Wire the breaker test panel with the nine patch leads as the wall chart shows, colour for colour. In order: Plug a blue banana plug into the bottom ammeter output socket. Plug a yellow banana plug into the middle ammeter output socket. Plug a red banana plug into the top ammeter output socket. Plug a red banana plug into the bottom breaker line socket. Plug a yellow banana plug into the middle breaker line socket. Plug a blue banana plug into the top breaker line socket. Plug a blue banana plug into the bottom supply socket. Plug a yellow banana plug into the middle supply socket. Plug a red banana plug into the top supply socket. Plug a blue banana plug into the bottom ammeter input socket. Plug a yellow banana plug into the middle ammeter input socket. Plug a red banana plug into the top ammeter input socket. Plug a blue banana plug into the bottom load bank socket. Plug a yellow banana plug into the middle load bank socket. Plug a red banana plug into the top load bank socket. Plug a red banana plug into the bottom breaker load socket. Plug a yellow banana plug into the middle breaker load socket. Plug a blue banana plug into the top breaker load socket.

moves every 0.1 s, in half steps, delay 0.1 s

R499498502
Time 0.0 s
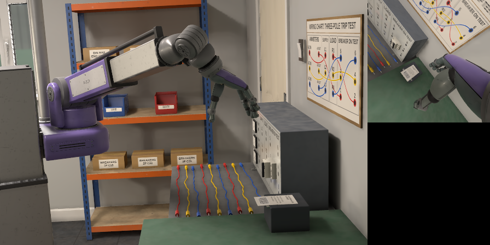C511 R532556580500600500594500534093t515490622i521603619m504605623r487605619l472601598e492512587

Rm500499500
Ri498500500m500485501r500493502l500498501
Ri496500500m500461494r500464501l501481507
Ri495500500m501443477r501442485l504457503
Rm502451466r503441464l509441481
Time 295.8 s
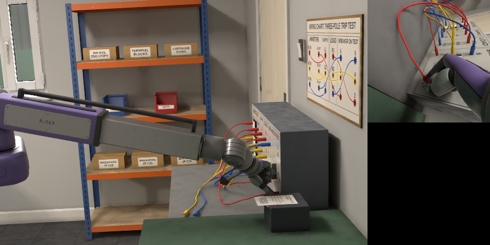C511 R566631637563578495508500600001t517532622i516563622m507533571r492529565l483530558e511584613

Rt498495500i499505500m500502511r499501506l500501509
Ri500502500m500502507l500501506
Rm499503505r499501503
R496494499m499501503r500501503l500501502
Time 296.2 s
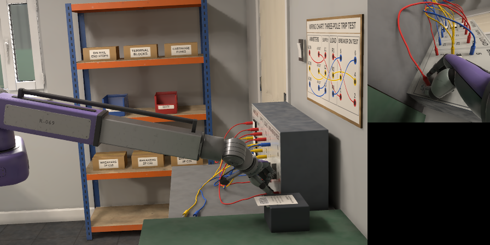C511 R566631637563578495508500600009t515528622i515568623m507535581r492530573l482531565e511584613

R488482500m500501503r500501503l500501502
R477470499500502500500r500501503l500501502
R458466501498514499500m500501502l500501502
R441470502498530499500t500501500i500501500m500500503r500500502l500500504
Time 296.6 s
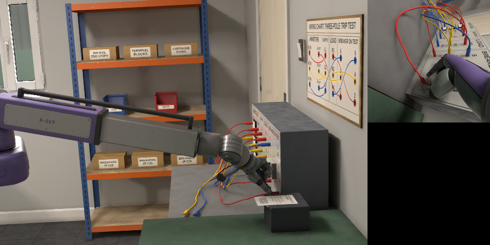C511 R562626637563578492512500599010t515527622i515568623m507536584r492532576l482532567e505580614

R430478504497544501500t500503500i500498500
R428488503497550501500
R429494506497552501500i500497500
R429496506497554501500t500503500i500497500
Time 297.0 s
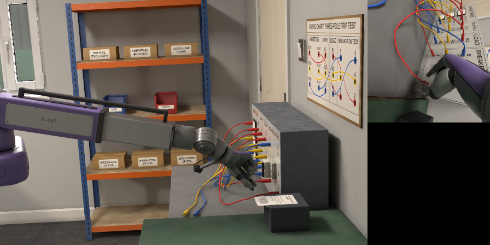C511 R547624637556578471544502590006t515530621i515566623m507536586r492532578l482532570e485577624

R428500508497554501500t501511497i502489498m500499497r500499497l501500498
R428504508498554499500t499500500i500498500m499500500r499500500l501501500
R430510509497554501500t499497501i499503500m500500501
R432512508496554499500i499505501m500501502r500500501
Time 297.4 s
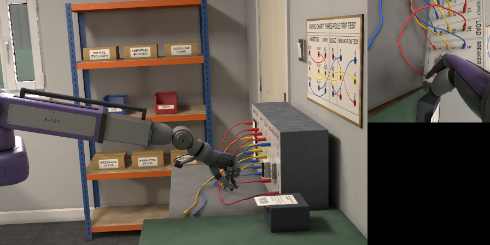C511 R534624638543578454571502570000t515535621i516561622m506536586r491531577l482532569e472576634

R435512508496554499500l500500501
R433512506496554499500
R433512506497554501500
R433512506497556501500
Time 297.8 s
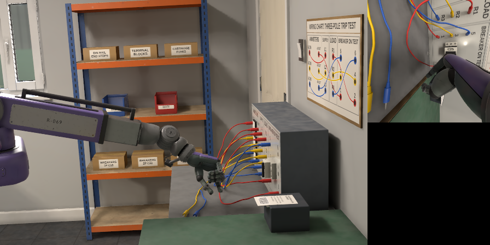C511 R518627639520577439594503535004t515531622i515564623m506537587r491531578l482532570e459579651

R436516506496556502500
R437520504494556501500
R442528505494554501500
R450532503496550502500
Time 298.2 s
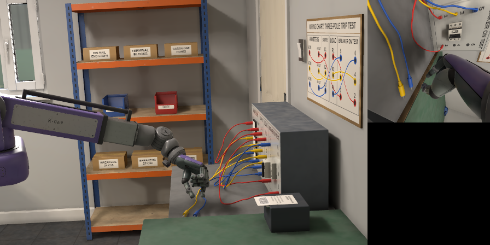C511 R504632640496575434600503497004t515531622i515564623m506537587r491531578l482532570e456583662

R463530502498540503500
R474522502499528502500
R486514500499516502500
hold
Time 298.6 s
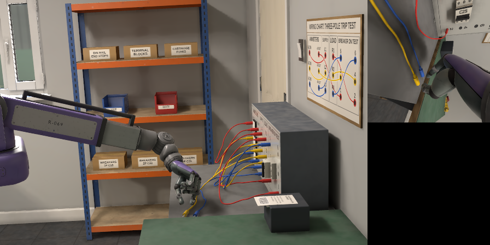C511 R498636640482575436597503477004t515531622i515564623m506537587r491531578l482532570e457587666

R498500499
hold
hold
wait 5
R498516499500506500500
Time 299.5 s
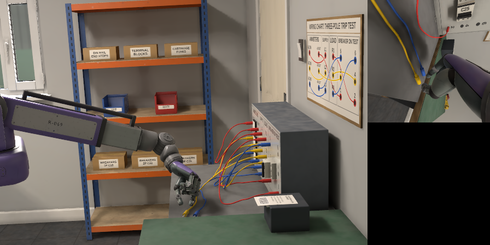C511 R497637640481574436597504476004t515531622i515564623m506537587r491531578l482532570e458588667

R500530500498508499500t500502500i500498500
R501534498498506499500t501505499i501496499m500499499r500500499l501500500
R500528500t500501500i500499500m500499500
R498516499m499500500
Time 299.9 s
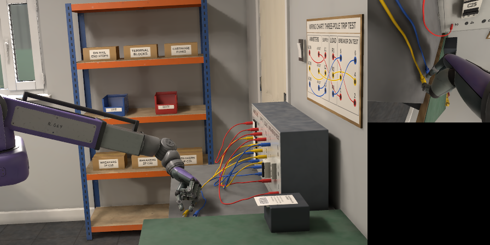C511 R498643640479574436596503472000t515534621i516561622m506536587r491531578l482532570e459593668

Rm500501500l500500501
hold
Rt500503500i500498500
Rt500505500i501495499
Rt500505500
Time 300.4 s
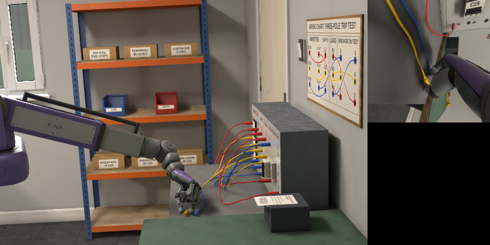C511 R497644640479574436596503472000t515534622i516562622m506537587r491531578l482532570e459594668

Rt500504500i500499500
Rt500503499i500498500m500499499l501500500
Rt501507497i501493499m500498496r500499496l501500497
Rt501506497l502499496
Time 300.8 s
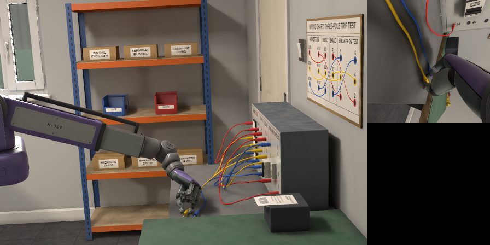C511 R497644640479574436596503472000t515536622i516561622m506536586r491531578l482532570e459594668

Rt501508497i501492498m500498496r500499496l502499496
Rm500498496r500499496l502499496
Rm500499496r500499496l501499496
Rm500499496r500499496l501500497
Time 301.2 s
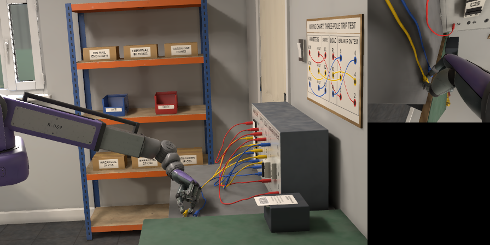C511 R497644640479574436596503472000t515536622i516559622m506534580r492530573l483531564e459594668

R501496498m500499496r500499496l501500497
R501484498m501499496r500499496
R502472497
R520474487m500500497r500500496l500501499
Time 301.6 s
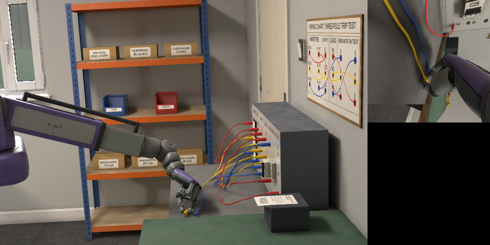C511 R498642640479574436596503472000t515536622i516559622m507533576r492529569l484530560e459592668

R539484478
R539498478
R526504486500498500500
R513504492m500500499r500500497
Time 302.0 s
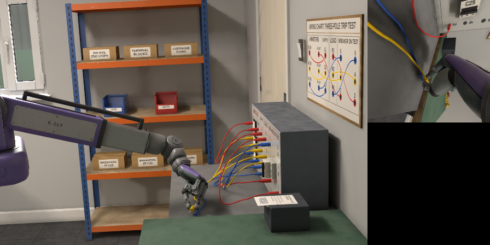C511 R504640637478574436596504472000t515536622i516559622m507533573r492529567l483531559e466591665

hold
hold
hold
R498504499t502507498i501495499m500500501r499501499
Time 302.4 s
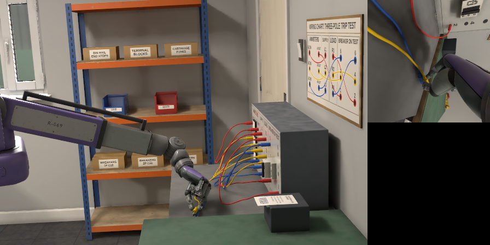C511 R505640636479574436596504472000t515536622i516559622m507533573r492529566l483531559e466591665

R498508499t501505499i500496499m500500502r499501501l501500503
Rt501504499i500497499m500501504r499500502l500500504
Rt502503499m500501505r500500503l500500505
Ri500498499m500501505r500500503l500500505
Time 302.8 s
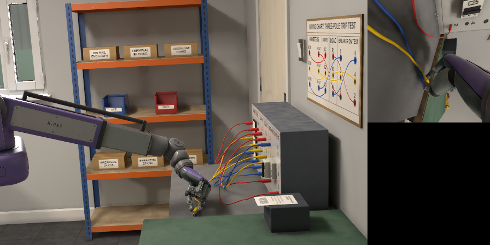C511 R505641637479574436596503472000t514536622i516560622m507533576r492529569l483531562e466592665

Rm500501504r500501502
Rm500501503r500501502l501501503
Rt502507498i501494499m500501502l501501503
Rt503512496i502489497m500500499r500500498l501500500
Rt503516494i502485496m500499496r500499496l501500497
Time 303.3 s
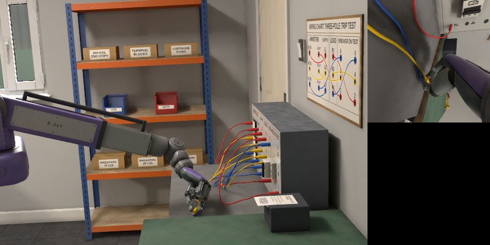C511 R505641636479574436596503472000t515536622i516560622m507535581r492531573l483531565e466592665

hold
R501496498500496500500m500499496r500499496l501500496
R506486499500486500500m500499496r500499496l501500496
R510474499502474501500m500499496r500499496
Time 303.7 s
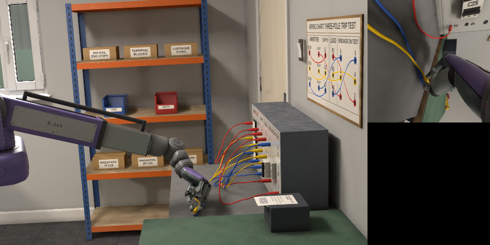C511 R506640636482574435597503476000t515536622i516558622m507533575r492529569l483531560e465591664

R516464501502462501500t503516494m500499496r500499496l500500497
R522460500500456500500m500500496r500500496
R530462498499452502500
R535468497499452502500
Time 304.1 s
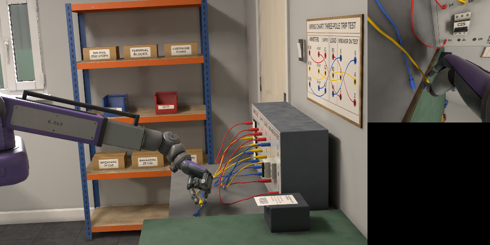C511 R511633637500574433600505506000t515536622i516558622m507533570r492529565l483531557e461584658

R537470498500452500500
R539472499502452501500
R540474498502454501500
R541472496502452501500
